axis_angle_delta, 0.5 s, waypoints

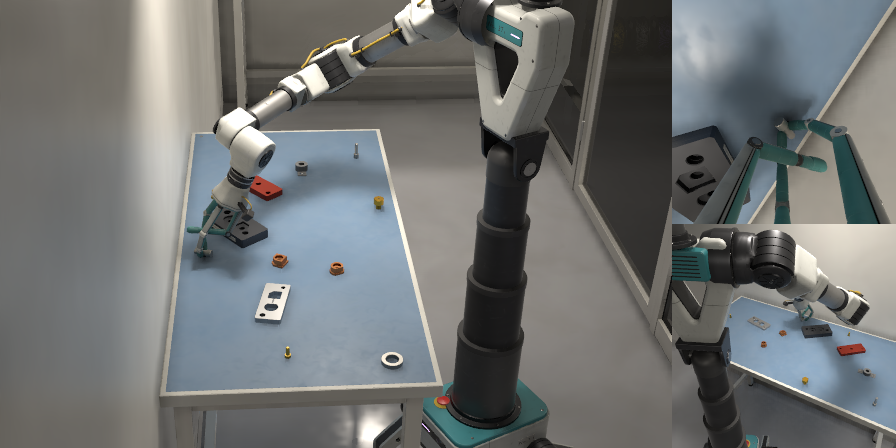R 609 -334 860, 38 -19 -91, 81 -40 42, 36, tips 0 53 154, 12 6 200, -6 -1 197. Base. Camera 1281 1504 2113, -42 -75 -52, -88 48 1

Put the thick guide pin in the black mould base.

position: -0.2 0.7 2.4; rotation: 0.23 0.19 -0.95 4.2; gripper: 3.5; thumb: 0.0 0.0 0.0; index: -1.6 -0.7 -0.5; middle: 1.8 0.4 -0.5
base: 0.0 0.0 0.0
